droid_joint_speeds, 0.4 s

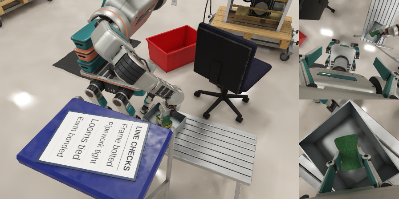R joints -51 132 35 110 -91 50 72, 477 -311 536, -21 17 -96, 62 78 0, 46. L joints 155 4 -69 88 -107 143 -138, 417 -22 1113, 0 0 -100, 0 -100 0, 144. Torso joints 107. Camera 756 -1162 1556, -29 66 -69, 92 40 0

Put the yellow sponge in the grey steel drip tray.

[0.00, 0.00, 0.00, 0.00, 0.00, 0.00, 0.00, 0.47, 0.00, 0.00, 0.00, 0.00, 0.00, 0.00, 0.00, 0.00, 0.000]
